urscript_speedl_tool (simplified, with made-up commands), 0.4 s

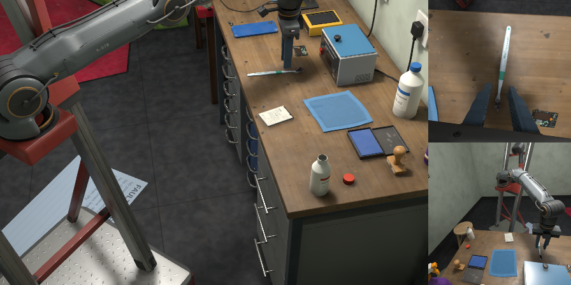R 186 1007 1441, 0 100 0, -7 0 100, 34. Camera 1058, -3 69 73, 100 5 0

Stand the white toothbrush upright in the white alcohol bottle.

speedl(in_tool([-0.018, 0.003, 0.077, -0.01, 0.00, -0.02]), a=5)
rq_move(187)
